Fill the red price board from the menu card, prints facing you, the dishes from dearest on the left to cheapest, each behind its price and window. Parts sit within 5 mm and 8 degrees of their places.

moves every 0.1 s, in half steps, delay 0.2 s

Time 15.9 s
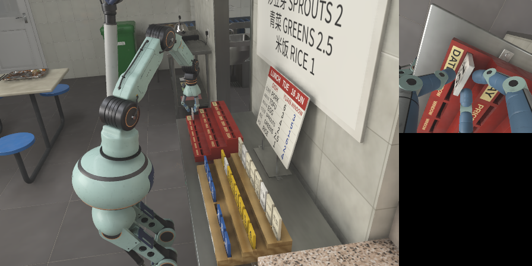C528 R480685668499600502600501503028t500476646i518510646m482511646e453571599

R512478398m499500500
R514490389498498500500
R514496389
R514500389
R514502387498498500500
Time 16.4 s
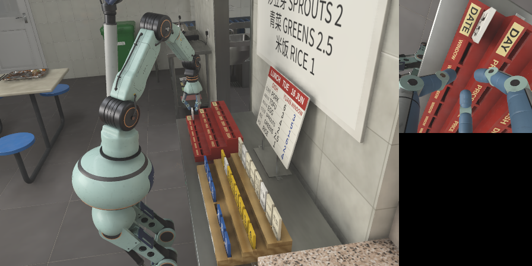C528 R483677644499600502600501505029t500477646i519511647m481511646e452557582

R512502390
R512502392
R514502389498498500500
R514502389
R514502389
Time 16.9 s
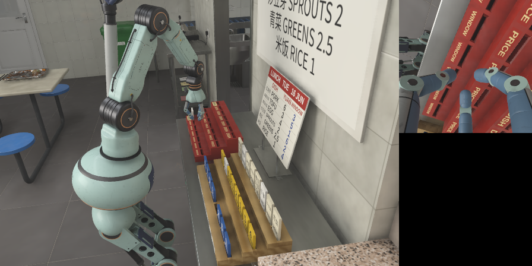C528 R486678613499600502600501506029t500477646i519511647m481511646e451549565

R514502389498498498500
R514502389
R514502389498498500500
R514502387
R514502389498498498500
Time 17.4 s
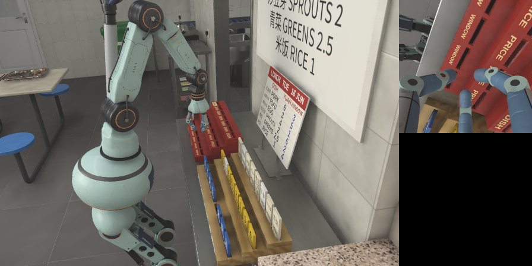C528 R490678583499600502600501508029t500477646i519511647m481511646e447545552

R514502389496498498500
R514500389
R516502387498498500500
R516502387498498500500
R516502387
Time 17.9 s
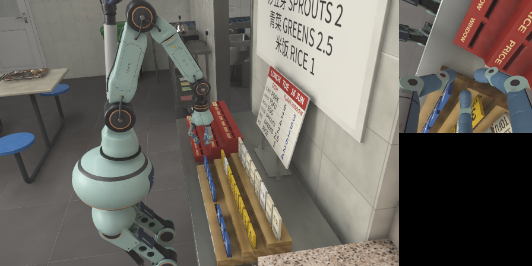C528 R493678553499600501600501509029t500477646i519511647m481511646e446543543

R516502387496498500500
R516502387
R516502387498498498500
R516504387
R516504387498498500500
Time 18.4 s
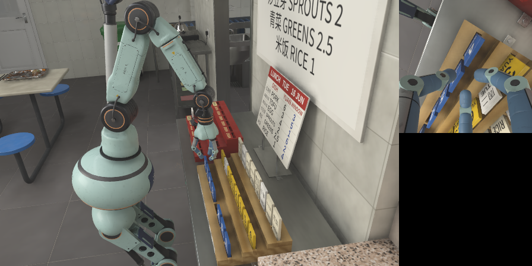C528 R497679523499600501599500511029t500477646i519511647m481511646e450545535

R516506389496498500500
R513508406
R511512424
R508514452
R505514476
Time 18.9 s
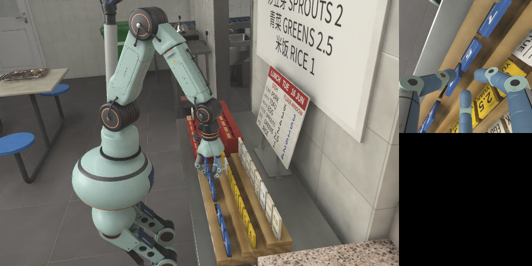C528 R500681496500600501599500512029t500477646i519511647m481511646e456549524

R502508492
R500504498
hold
hold
R502512500t500505500i495497500m504497500
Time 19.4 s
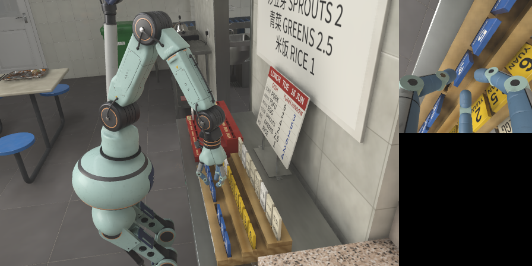C528 R501683491500600500599500512029t500477646i519511647m481511646e458551522

R502524502
R502534502t500505500i495497500m504498500
R500540500t500505500i495497500m504498500
R500536500t500505500i495497500m504498500
R500526500t500505500i495497500m504497500
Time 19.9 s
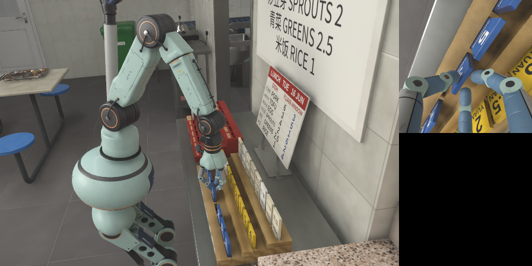C528 R501690491500600500599500512017t500483646i514508647m485509647e463554519

R500516500t500499500i499499500m504497500
R500510500t500499500m505497500
hold
Rm505497500
Rm505496499
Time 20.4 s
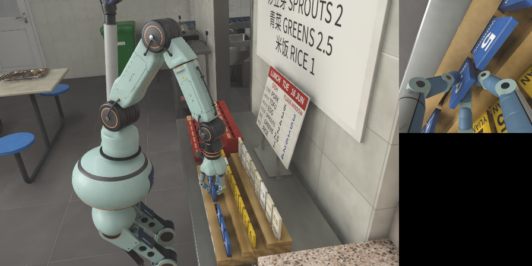C528 R501694491500600500599500512011t500484647i511506647m491506647e466556518

Rt500506497i493496496m507495495
Rt500517491i480488486m519488485
Rt500526484i471483476m528483474
R500498500t500528482i470483473m530482471
R500486500i471483474m529482472
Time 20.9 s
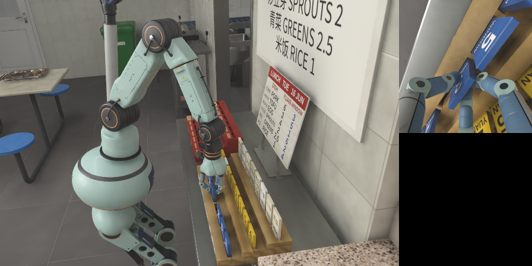C528 R501694491500600500599500512003t500486646i506504644m496504645e466556518

R500470500
R500444500t500526483
R500420504
R497406518
R493408536
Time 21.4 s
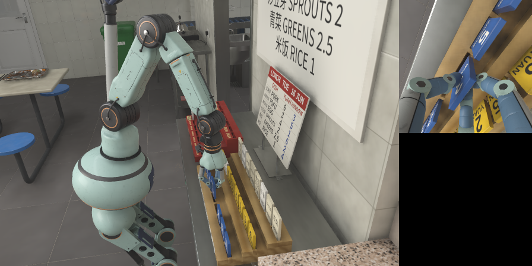C528 R501683491500600500599500512002t500487645i506504644m496504645e458551522

R492430562
R491458584
R489486598
R488504604
R488514606
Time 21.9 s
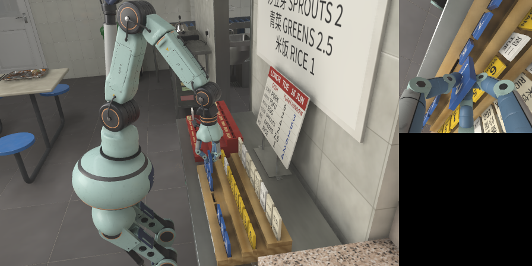C528 R499667509500600499599500512002t500487645i506504644m496504645e443542535

R486516609
R486516609
R486516609
R488516608504500500500
R488516608
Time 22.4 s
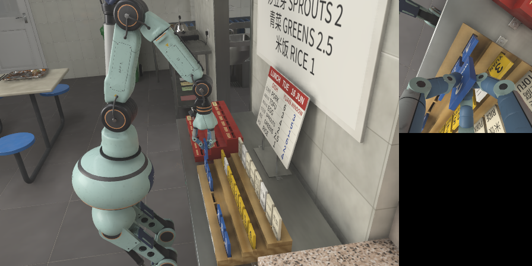C528 R495671538500600499599500512002t500487645i506504644m496504645e439541541

R488516608
R486518609
R486518611
R488516608
R488516608
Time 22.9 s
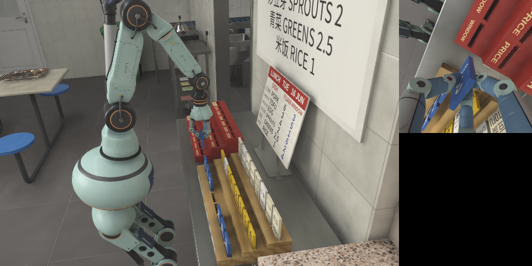C528 R492675566500600499599500512002t500487645i506504644m496504645e443543547

R488516608
R488516610
R488516610
R486518611
R486518609
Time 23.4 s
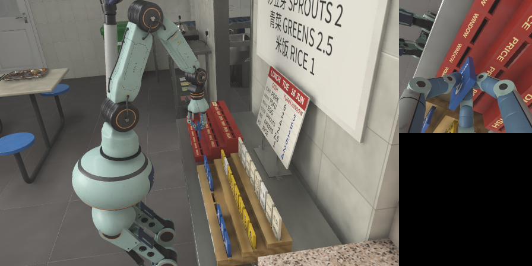C528 R488679595500600499599500512002t500487645i506504644m496504645e449547559

R488516608
R488516608
R486516611
R488516608
R488514606502500502500
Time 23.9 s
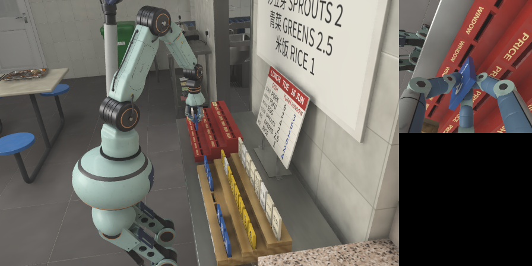C528 R485683624500600499599500512002t500487645i506504644m496504645e453555576

R488514602
R487512591
R491510572
R494508546
R497508526
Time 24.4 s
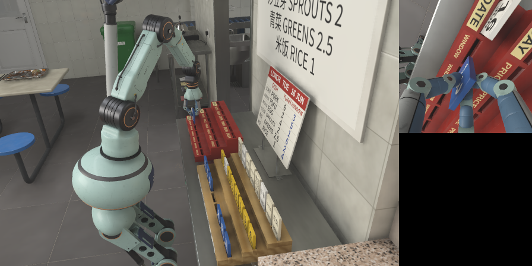C528 R482686649500600499599500512002t500487645i506504644m496504645e454565591

R500504510
hold
hold
hold
R500504500
R500508500
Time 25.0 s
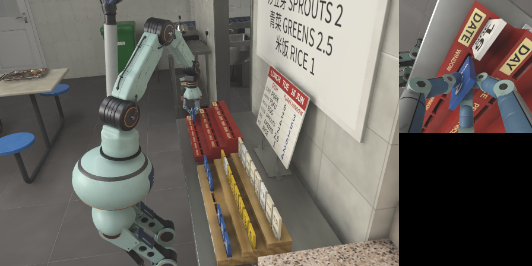C528 R481687653500600500599500512002t500487645i506504644m496504645e454567594

R502510498
R502510498
R500512500
R500512500
R500512500
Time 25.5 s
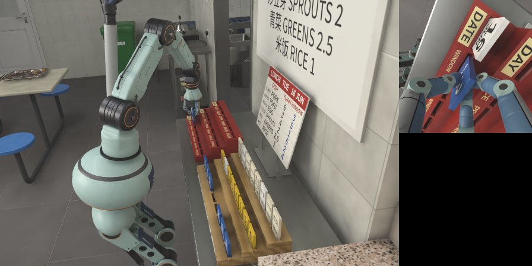C528 R481689653500600500599500512002t500487645i506504644m496504645e455568595

R500510500
R500510500
R500512500
R500512500
R500512500
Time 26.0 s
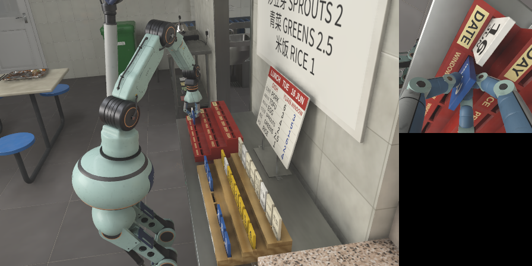C528 R481692653500600500599500512002t500487645i506505644m496504645e456569596

R500510500
hold
hold
Rt500519489i479487483m522486482
R500498500t500506497i493496496m507495496
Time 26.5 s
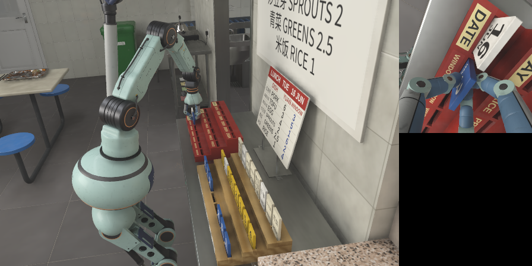C528 R481695653500600500599500512002t500487645i506505644m496504645e456570597

Rt500499500i501501500m499501500
R500494500t500497500i503502500m497502500
R500482500t500495500i505503500m495503500
R500468500t500491500i509504501m488505500
R502450494i509504502
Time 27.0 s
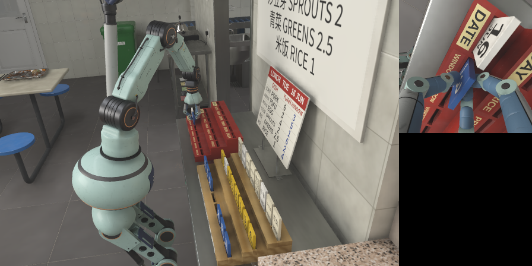C528 R481693653500600500599500512010t500482646i509507645m493507646e456569596

R501438484t500498501m492503501
R506442454i504502501m496502501
R509458422t500502500
R513476402
R514488391i501500500m499500500
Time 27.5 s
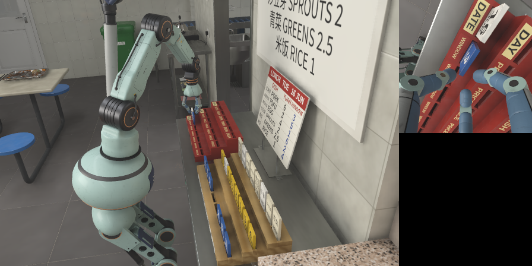C528 R483679643500600500599500512028t500477647i518511647m482511646e453559585

R514496387
R514500387
R514500389
R514500389
R514502387
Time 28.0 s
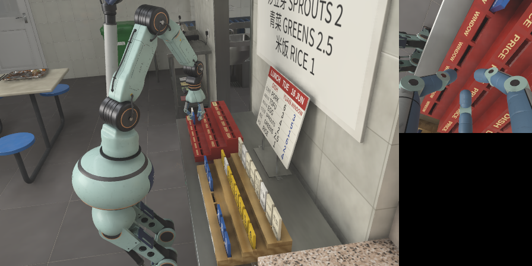C528 R486678614500600501599500512028t500478646i519511647m481511646e451550567

R514502389
R514500389
R514500387
R514502387498500498500
R514502389
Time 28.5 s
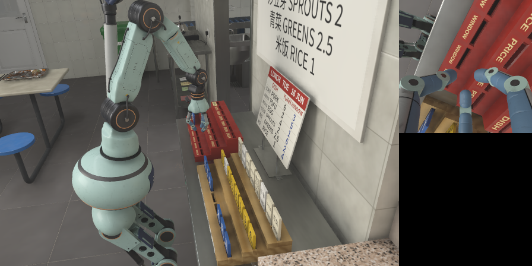C528 R490678583499600501599500512029t500478646i519511647m481511646e448545553

R514500389
R514500387
R516502389
R516502387
R516502387
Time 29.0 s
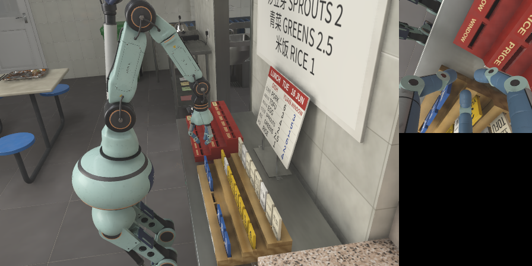C528 R493678553500600501599500512029t500478646i519511647m481511646e445543544

R516500389
R516500389
R516502387
R516502387
R516502387
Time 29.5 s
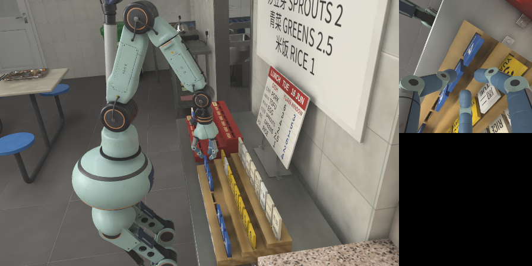C528 R497678523500600501599500512029t500478646i519511647m481511646e449544536

R516502387496500500500
R516502387
R516500387
R516500387
R516502385
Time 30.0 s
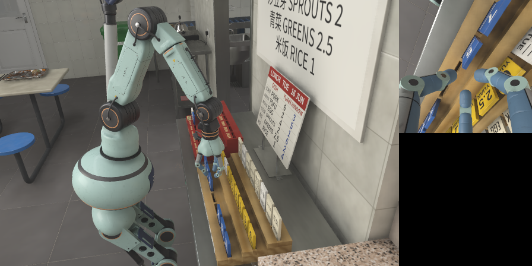C528 R500679493500600501599500512029t500478646i519511647m481511646e455549525

R516502385
R516502387
R514502389
R514502387
R514502389
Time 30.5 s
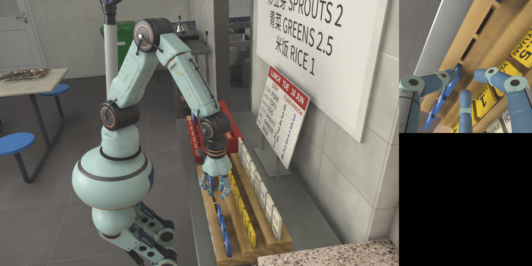C528 R504679463500600501599500512029t500478646i519511647m481511646e461556509

R514502391
R514504393
R513508406
R509512424
R506514452
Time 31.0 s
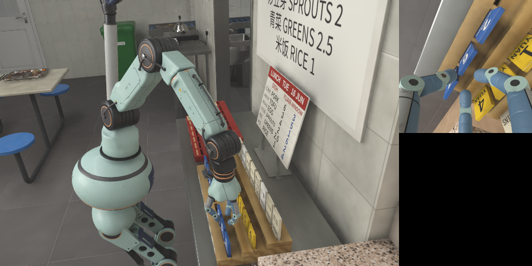C528 R508681432500600501599500512029t500478646i519511647m481511646e465569492

R503514478
R502508492
R500504498
hold
hold
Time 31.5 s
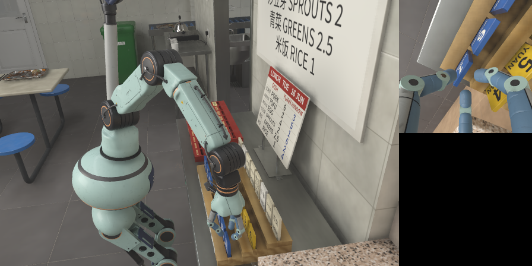C528 R509683427500600500599500512029t500478646i519511647m481511646e466574487

R500512500t500504500i496497500m504498500
R500524500
R500536500t500504500i495497500m504497500
R500540500t500504500i495498500m504497500
R498536502t500504500i495498500m504497500
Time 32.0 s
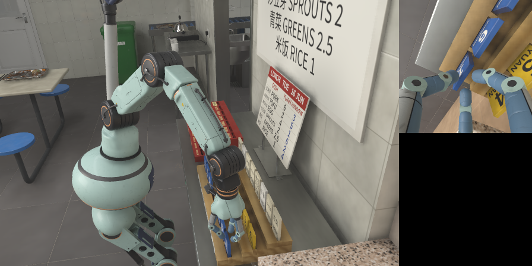C528 R509688427500600500599500512020t500482646i516509647m484509647e467576486

R500528500t500504500i495497500m504498500
R500516500t500505500i495497500m505498500
R500508500t500499500i500499500m505497500
R500504500m505497500
R500504500m505496499
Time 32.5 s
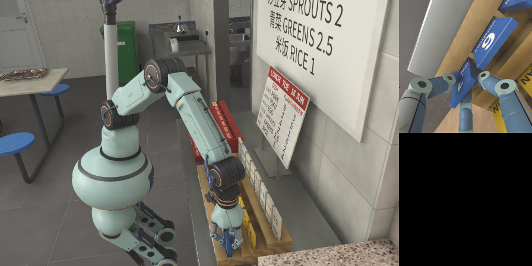C528 R509694427500600500599500512010t500485647i510507647m490507647e469579484

Rm505496499
Rt500512495i486492492m513492491
Rt500522488i474485481m524485480
Rt500529482i468482472m530481470
R500498500
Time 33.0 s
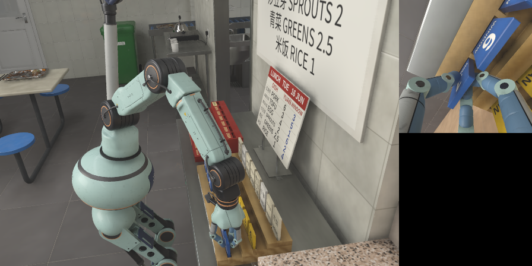C528 R509694427500600500599500512003t500486646i507504645m496504646e469579484

R500486500t500527483
R500470500
R500442502
R498418506
R497404520
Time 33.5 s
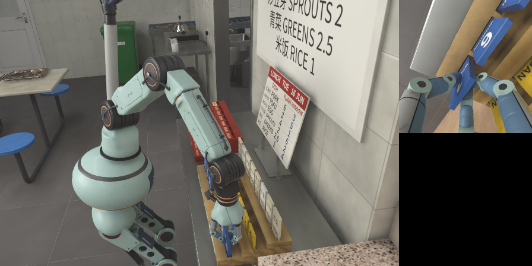C528 R509687427500600500599500512002t500487646i506504645m496504645e467575486

R495402538
R494420562
R491440584
R487464598
R486484605
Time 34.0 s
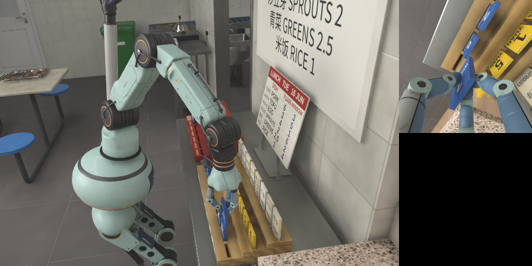C528 R507665440500600500599500512002t500487646i506504645m496504645e460560501

R488500608
R488506608
R488510608
R486510609
R486510609
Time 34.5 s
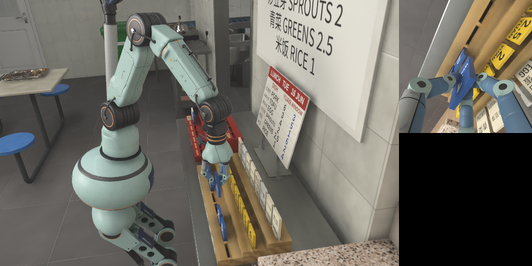C528 R504664469500600499599500512002t500487646i506504645m496504645e453549518

R486510607
R488510608
R488510608
R488510606
R486510609
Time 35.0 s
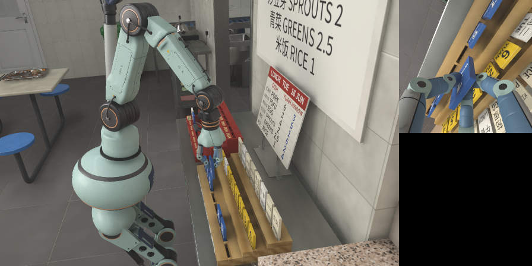C528 R500667499500600499599500512002t500487646i506504645m496504645e446544531

R488510610
R488510608
R488512606
R488510606
R488510608
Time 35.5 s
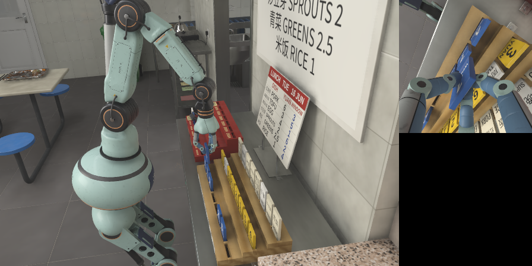C528 R496670528500600499599500512002t500487646i506504645m496504645e440541539

R488510610
R488510610504500500500
R488510608
R488510608
R488510610
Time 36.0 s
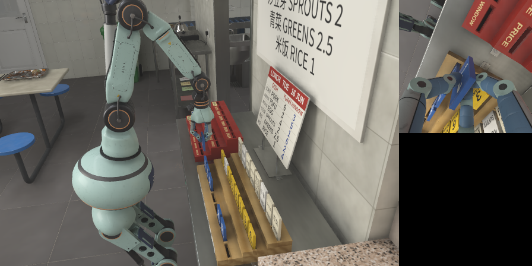C528 R493673557500600499599500512002t500487646i506504645m496504645e440542544

R490510612
R490512610
R488512610
R488510610
R488510610
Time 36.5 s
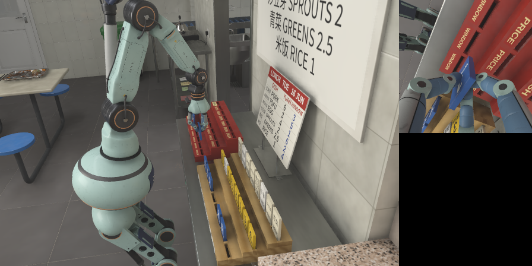C528 R489676589500600499599500512002t500487646i506504645m496504645e446545554

R488510608
R490512608
R490514608
R490516608
R490520604
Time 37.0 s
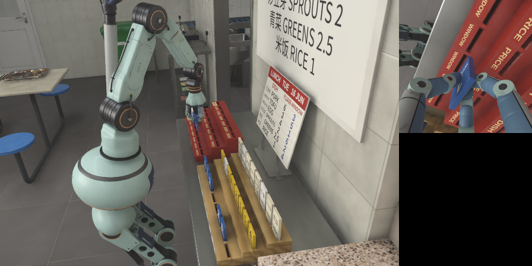C528 R486679616500600499599500512002t500487646i506504645m496504645e451551569

R491526590
R492530570
R495528542
R499522516
R500514504
